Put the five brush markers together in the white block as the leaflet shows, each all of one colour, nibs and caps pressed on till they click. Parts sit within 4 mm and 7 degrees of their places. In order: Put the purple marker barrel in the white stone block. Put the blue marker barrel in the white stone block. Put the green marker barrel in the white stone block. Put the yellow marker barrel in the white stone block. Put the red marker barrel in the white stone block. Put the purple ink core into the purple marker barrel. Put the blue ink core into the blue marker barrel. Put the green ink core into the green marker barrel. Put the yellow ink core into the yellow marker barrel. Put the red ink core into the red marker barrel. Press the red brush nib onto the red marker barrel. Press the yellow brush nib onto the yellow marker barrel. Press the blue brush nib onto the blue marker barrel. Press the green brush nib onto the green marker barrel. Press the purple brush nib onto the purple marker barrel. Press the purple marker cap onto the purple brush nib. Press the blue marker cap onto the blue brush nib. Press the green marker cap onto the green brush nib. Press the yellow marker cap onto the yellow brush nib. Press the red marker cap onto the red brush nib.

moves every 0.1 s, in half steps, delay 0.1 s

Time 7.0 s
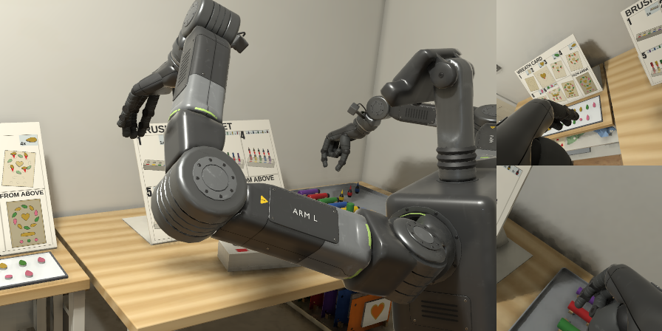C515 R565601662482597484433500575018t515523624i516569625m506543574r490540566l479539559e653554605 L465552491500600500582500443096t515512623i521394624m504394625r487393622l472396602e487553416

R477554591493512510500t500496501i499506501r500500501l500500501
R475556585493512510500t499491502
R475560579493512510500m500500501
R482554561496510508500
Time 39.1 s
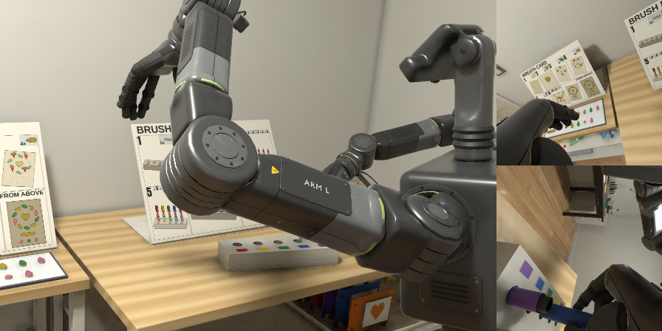C515 R538607565421562495505498400008t516530624i515561625m507545563r490543556l478542551e644555609 L464544491500600500582500443096t515512623i521394624m504394625r487393622l472396602e490544415

R500508498t501507498
hold
hold
hold
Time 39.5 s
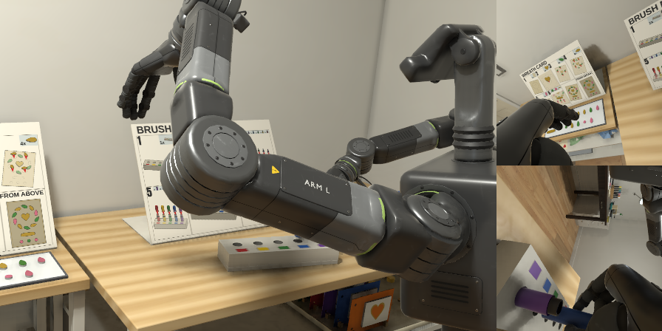C515 R537609564421561494507499400008t516530624i515561625m507545563r490543556l478542551e643555610 L464544491500600500582500443096t515512623i521394624m504394625r487393622l472396602e490544415

R500502500
R500506500
R500508500
R500506500
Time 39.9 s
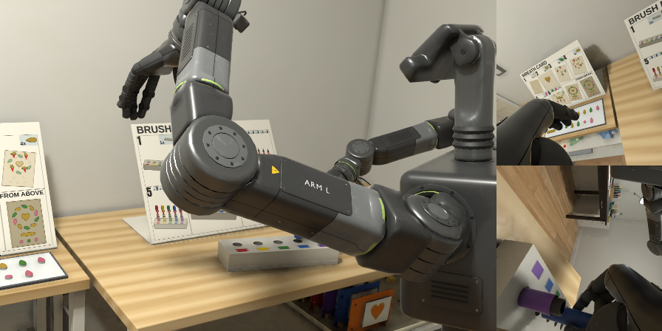C515 R537610564421561494506499400008t516530624i515561625m507545563r490543556l478542551e642556610 L464544491500600500582500443096t515512623i521394624m504394625r487393622l472396602e490544415

R500508498
R502508498
R502508498
R502508498
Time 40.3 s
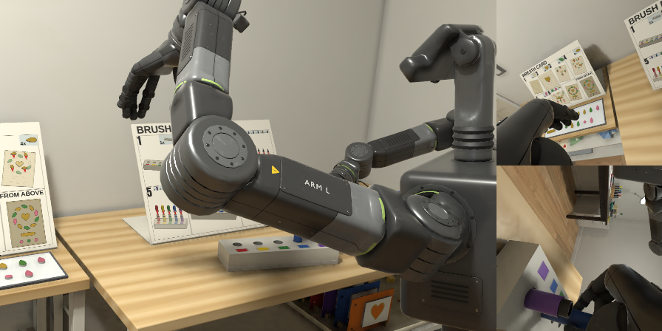C515 R537612564421561494507499400008t516530624i515561625m507545563r490543556l478542551e642557610 L464544491500600500582500443096t515512623i521394624m504394625r487393622l472396602e490544415

R502508498
R502510500
R500510500
R500508500
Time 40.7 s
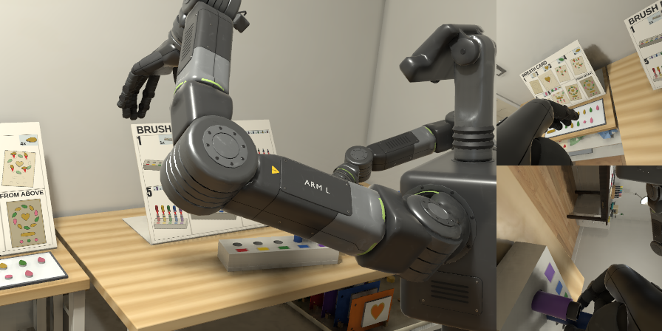C515 R537615565421561494506499400008t516530624i515561625m507545563r490543556l478542551e641558610 L464544491500600500582500443096t515512623i521394624m504394625r487393622l472396602e490544415

R502508498
R502508498
R502510498
R502508498
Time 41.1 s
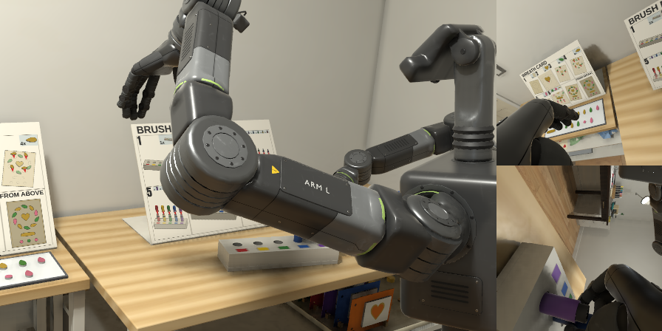C515 R537617564421561494506499400008t516530624i515561625m507545563r490543556l478542551e641559611 L464544491500600500582500443096t515512623i521394624m504394625r487393622l472396602e490544415

R502508500
R502508500
R500510500
R500508498
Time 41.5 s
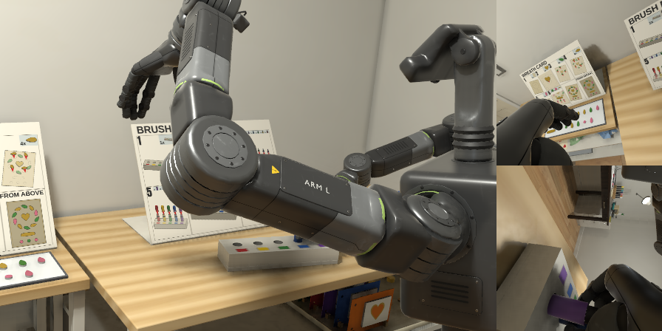C515 R537619564421561494507499400008t516530624i515561625m507545563r490543556l478542551e640560611 L464544491500600500582500443096t515512623i521394624m504394625r487393622l472396602e490544415

hold
R502500498
hold
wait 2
Rt501506499i501494499
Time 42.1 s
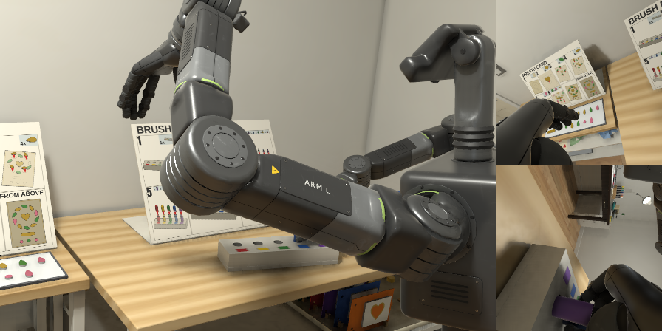C515 R537620564421561494506499400008t516530624i515561625m507545563r490543556l478542551e640560611 L464544491500600500582500443096t515512623i521394624m504394625r487393622l472396602e490544415

Rt500502500i500498500
R502496500t500499500i500501500
Rt500499500
Rt500498500i500502500
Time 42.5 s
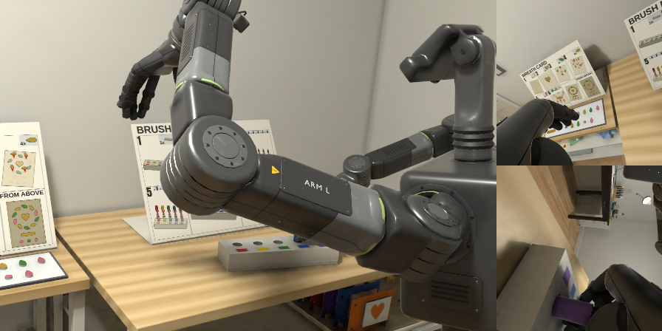C515 R537620564421561494507499400010t516529624i515562626m507545563r490543556l478542551e640560611 L464544491500600500582500443096t515512623i521394624m504394625r487393622l472396602e490544415

Rt500498500i500502500
Rt500494500i500507500m500500502r500499501l500499501
Rt500496500r500499502
Rm500499507r500498506l501498505
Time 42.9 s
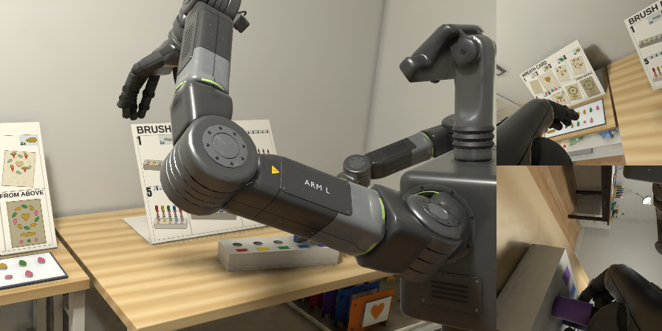C515 R537620564421561494506499400016t516525624i515567626m507545564r490542556l478541551e640560611 L464544491500600500582500443096t515512623i521394624m504394625r487393622l472396602e490544415

Rm499500506r500499504
Rm499500506r500499507
Rm500500502l500500502
Rm500500502r500499503l500500502
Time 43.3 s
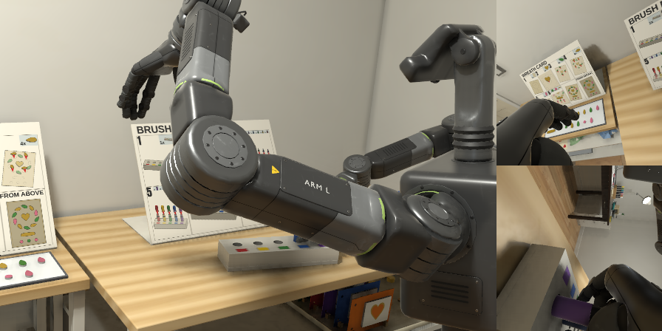C515 R537620564421561494506499400019t516523624i515570626m506545571r491541563l479539556e640560611 L464544491500600500582500443096t515512623i521394624m504394625r487393622l472396602e490544415

Rm500500502r500500502
R500494498l500500502
R500480498m500500502
R502460498l500500502
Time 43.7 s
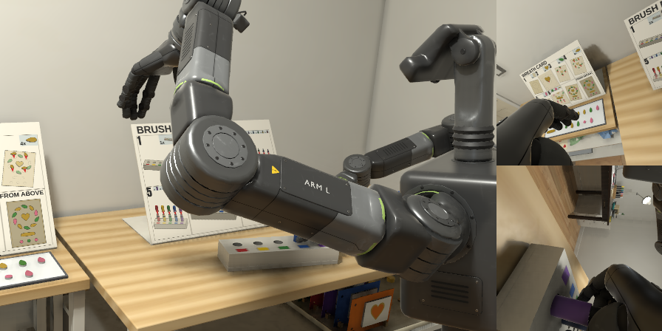C515 R537619564421561494506499400019t516523624i515570626m506544572r491540566l478539558e640560611 L464544491500600500582500443096t515512623i521394624m504394625r487393622l472396602e490544415

R502432500
R502412498m500499501
R502410498
R502426498
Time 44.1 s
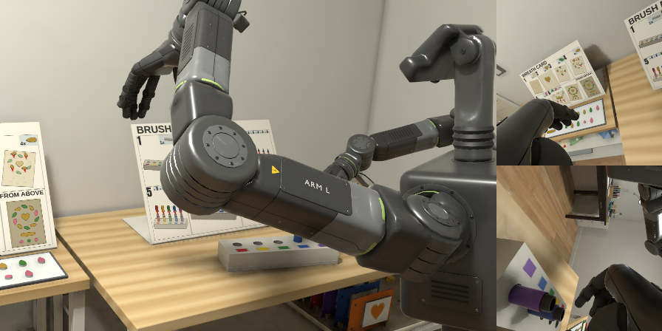C515 R537605564421561494506499400018t516523624i515570626m506544574r491541566l478539560e643555610 L464544491500600500582500443096t515512623i521394624m504394625r487393622l472396602e490544415

R500456500e504478494
R500484500
hold
hold
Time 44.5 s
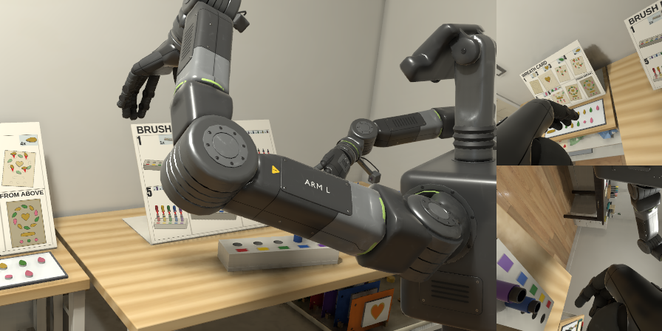C515 R537597564421561494506499400018t516523624i515570626m506543574r491541566l478539560e644551608 L464544491500600500582500443096t515512623i521394624m504394625r487393622l472396602e490543415

hold
hold
R502496504502502500500
R503496514502504498500
R504494528500508496500
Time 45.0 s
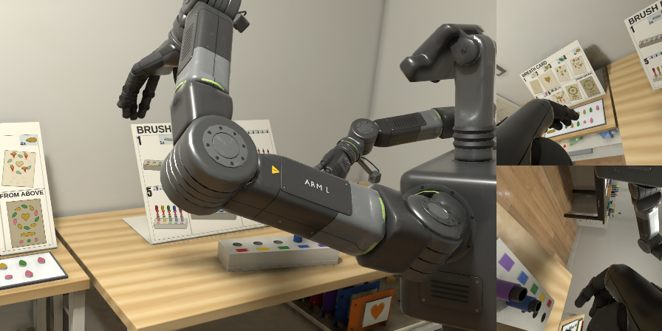C515 R537597565421561496506500400018t516523624i515570626m506543574r491541566l478539560e645551608 L464544491500600500582500443096t515512623i521394624m504394625r487393622l472396602e490544415

R508494541500514494500
R509492551502520492500
R512490561501524490500
R516488573501528488500
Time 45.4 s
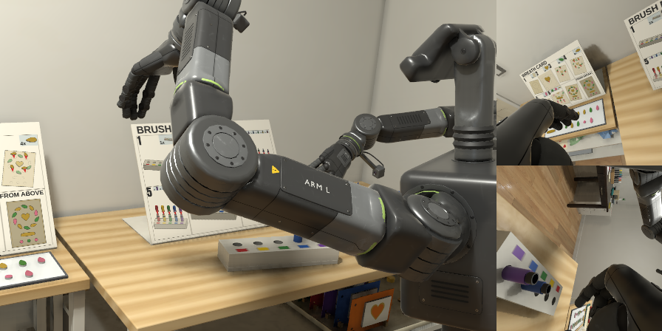C515 R538596575424565505494501400018t516523624i515570626m506543574r491541566l478539560e648550607 L464544491500600500582500443096t515512623i521394624m504394625r487393622l472396602e490544415

R521488583499532488500
R527486590497536488500
R533484594495540488500
R538482600493544488500e539510486
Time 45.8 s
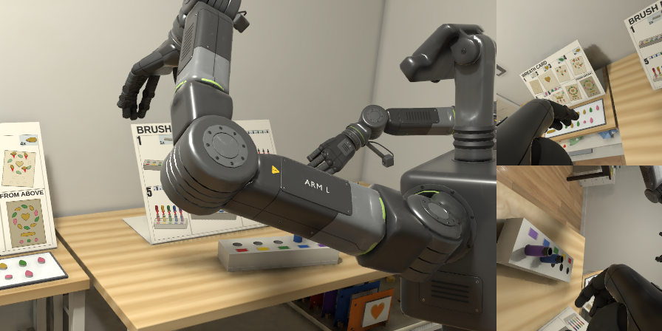C515 R544594594433572520471500404018t516523624i515570626m506543574r491541566l478539560e656551605 L464544491500600500582500443096t515512623i521394624m504394625r487393622l472396602e490544415

R544484603491548487500e537512486
R550488605487554487500e539520486
R556490603483556489500e535530488
R558494600481558491500e533532488
